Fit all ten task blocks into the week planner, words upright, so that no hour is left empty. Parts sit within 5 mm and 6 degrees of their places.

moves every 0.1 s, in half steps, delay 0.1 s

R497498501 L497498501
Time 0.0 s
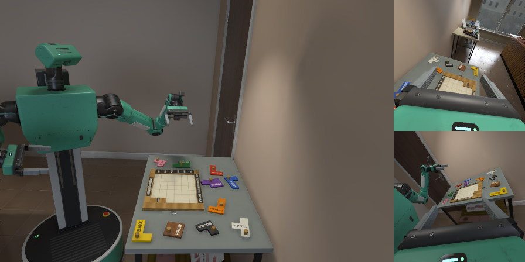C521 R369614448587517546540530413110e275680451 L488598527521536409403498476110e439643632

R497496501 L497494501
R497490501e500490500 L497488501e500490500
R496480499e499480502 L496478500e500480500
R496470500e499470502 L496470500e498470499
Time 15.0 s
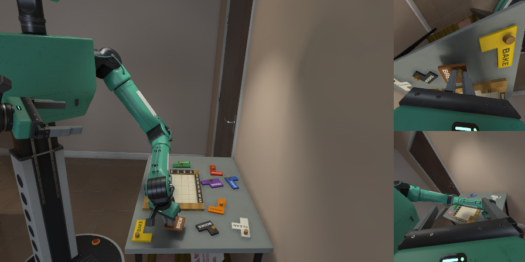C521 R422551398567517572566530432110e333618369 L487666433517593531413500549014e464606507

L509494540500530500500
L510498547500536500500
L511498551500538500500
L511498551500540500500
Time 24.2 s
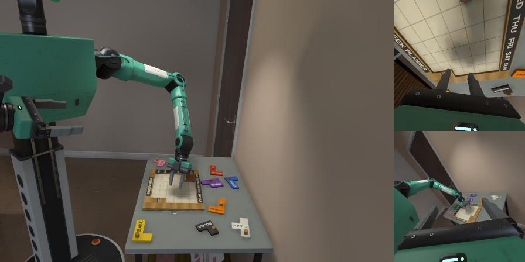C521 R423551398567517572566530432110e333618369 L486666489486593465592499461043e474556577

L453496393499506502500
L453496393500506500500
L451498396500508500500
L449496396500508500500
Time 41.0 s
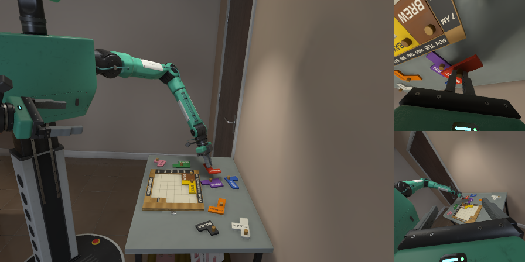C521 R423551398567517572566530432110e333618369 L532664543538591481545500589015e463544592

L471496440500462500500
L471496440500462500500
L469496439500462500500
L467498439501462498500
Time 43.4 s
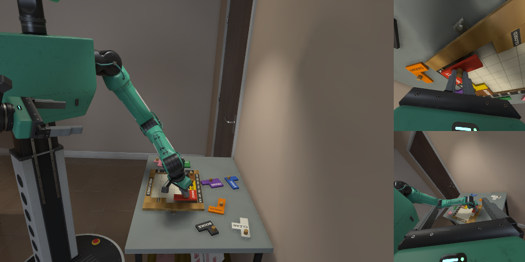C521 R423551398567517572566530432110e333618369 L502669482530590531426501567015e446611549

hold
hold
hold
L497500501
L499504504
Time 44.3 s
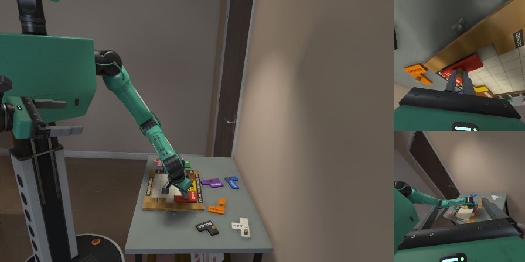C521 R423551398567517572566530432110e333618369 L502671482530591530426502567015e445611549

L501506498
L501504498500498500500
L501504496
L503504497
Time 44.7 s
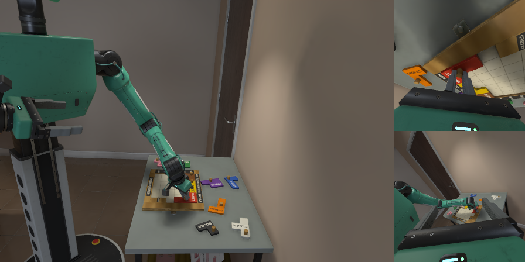C521 R423551398567517572566530432110e333618369 L502673482529591531426502567015e445612548

L503504499500500500510
hold
hold
hold
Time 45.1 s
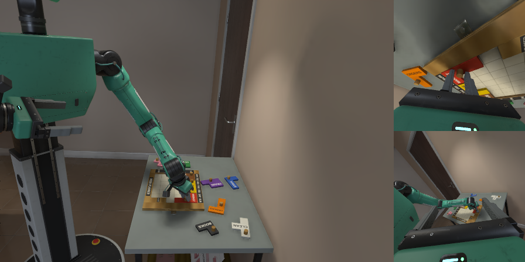C521 R423551398567517572566530432110e333618369 L503674482529591531425501567025e445612547

hold
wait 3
L498492499
L498482499
L500470500
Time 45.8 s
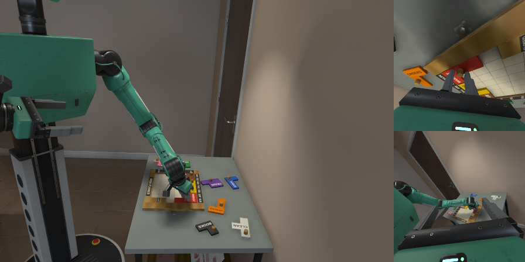C521 R423551398567517572566530432110e333618369 L503673481529591531425501567025e445612547

L502462501500502500500
L506466500500508500500
L513480500500514500517
L520492499500522500500
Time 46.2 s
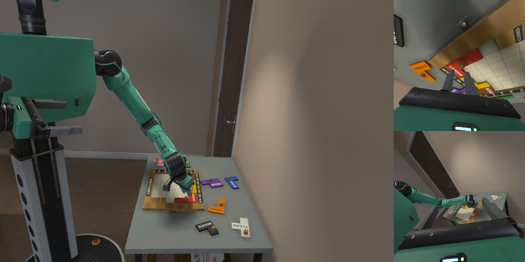C521 R423551398567517572566530432110e333618369 L504667481530591530428501570025e446611549

L526498499500532500500
L532498499500538500500
L533498497499540502500
L533496497499540502500
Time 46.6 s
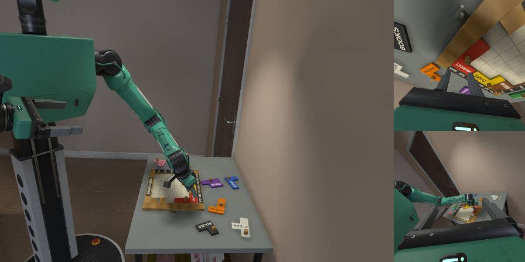C521 R423551398567517572566530432110e333618369 L510666481536591522446501584042e450607552

L535496498498540499500
L533496497498540499500
L533498497499540502500
L533498497499540502500
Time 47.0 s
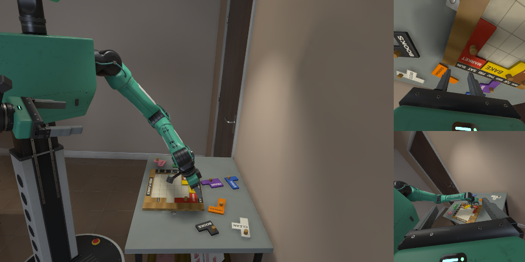C521 R423551398567517572566530432110e333618369 L518666480540591510474501596042e455602557

L531496497500538500500
L531496497500540500500
L532496495500540500500
L531496497499540502500
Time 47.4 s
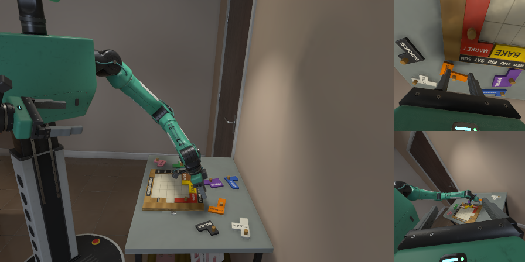C521 R423551398567517572566530432110e333618369 L525666480541591499503500600042e459596560

L531496497497540501500
L531496497498540499500
L530496499500540500500
L531496497500540500500
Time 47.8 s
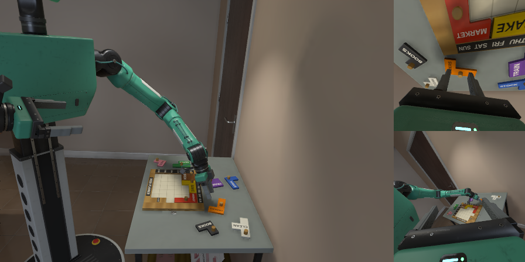C521 R423551398567517572566530432110e333618369 L532665479538592487532501595042e463590562

L530496499500540500500
L529496496500540500500
L529500498500538500500
L524508498500532500500
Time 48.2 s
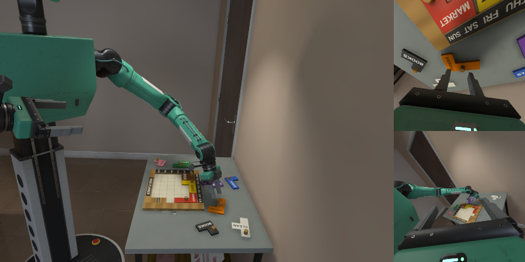C521 R423551398567517572566530432110e333618369 L539665478532592477558501582042e468586562

L518516498500526500500
L509518499500518500500
L504514500
L498508499
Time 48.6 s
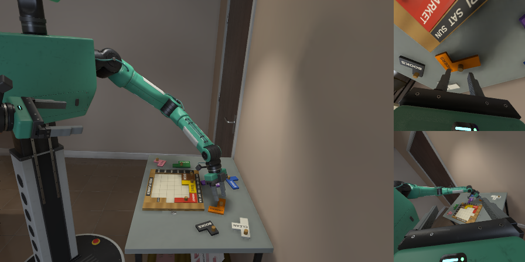C521 R423551398567517572566530432110e333618369 L543669478527592472571501571042e470585560

hold
L497498501
L497498501500502500500
hold
L498498499
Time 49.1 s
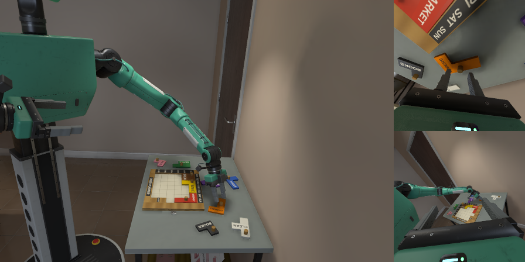C521 R423551398567517572566530432110e333618369 L543670478527592471571501570042e470586559

hold
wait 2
L498500499
L499504497
L502512494503500499500
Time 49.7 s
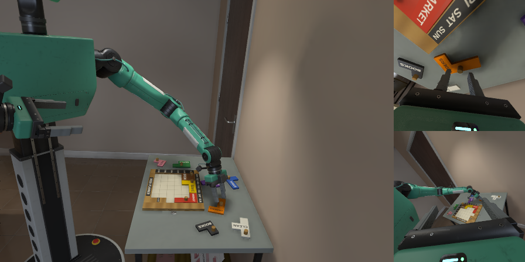C521 R423551398567517572566530432110e333618369 L543670478527592471571501570042e470586559

L507520494
L507520494
L504512495500498500460
L501506498501498498460
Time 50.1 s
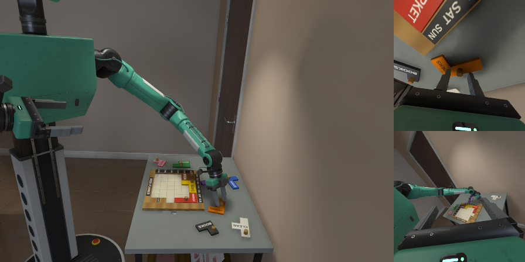C521 R423551398567517572566530432110e333618369 L544675477527592472571500570041e471588555

L500500500501500498468
hold
hold
L497490501
L497478501
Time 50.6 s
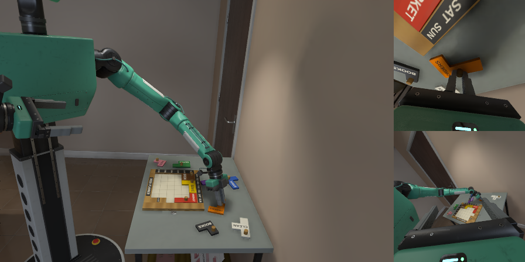C521 R423551398567517572566530432110e333618369 L545675477528592473571500570015e471589554

L497460501
L497444501500498500500
L489448507500494500500
L479466516500486500500
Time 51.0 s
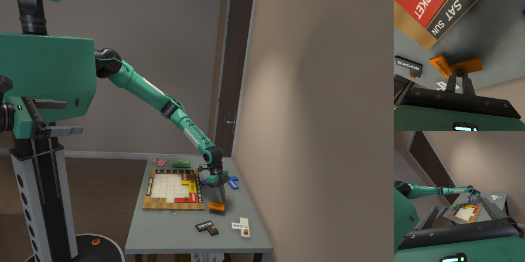C521 R423551398567517572566530432110e333618369 L545668477528592473571499571015e471586558

L466484523500478500500
L458492533500470500500
L451498539499464502500
L449498541497462501500
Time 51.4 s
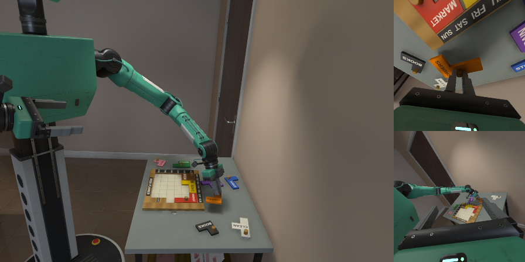C521 R423551398567517572566530432110e333618369 L539664482532592478559499581015e468583565

L444498541498462499500
L446498542500462500500
L446498542500462500500
L446498542500462500500
